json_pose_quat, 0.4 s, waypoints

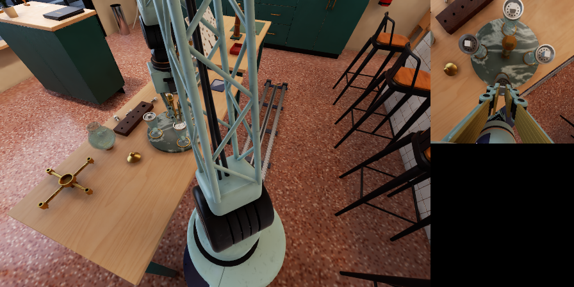R 376 -330 192, 0 0 -100, -69 -72 0, 15. Base. Camera 9 140 727, 24 -58 -78, -93 -38 0
{"arm": {"position": [0.376, -0.330, 0.192], "rotation": [0.002, 0.927, -0.375, 0.001], "gripper": 0.015}, "base": [0.000, 0.000, 0.000]}

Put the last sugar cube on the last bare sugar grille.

{"arm": {"position": [0.377, -0.331, 0.184], "rotation": [0.001, 0.927, -0.375, 0.001], "gripper": 0.009}}
